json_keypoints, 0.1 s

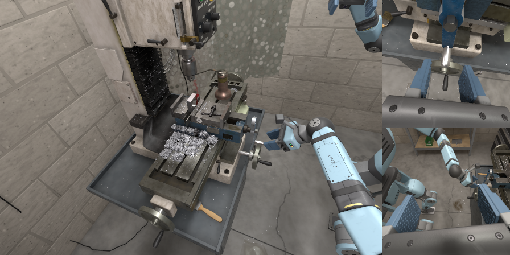R 434 -218 1292, -10 92 -39, 98 16 10, 94. L 579 90 929, 79 0 -62, 0 -100 0, 46. Camera 563 650 1540, 39 -60 -70, -90 -42 -13
{"right": {"points": [446.6, -328.4, 1338.7, 378.1, -227.2, 1286.5, 490.1, -209.5, 1298.4]}, "left": {"points": [484.7, 90.5, 1003.3, 579.2, 57.0, 929.5, 579.3, 123.4, 929.3]}}

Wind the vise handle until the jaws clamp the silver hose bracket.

{"right": {"points": [446.7, -328.5, 1338.6, 378.2, -227.3, 1286.5, 490.2, -209.6, 1298.3]}, "left": {"points": [503.3, 90.1, 983.5, 595.6, 56.9, 906.9, 595.7, 123.3, 906.9]}}
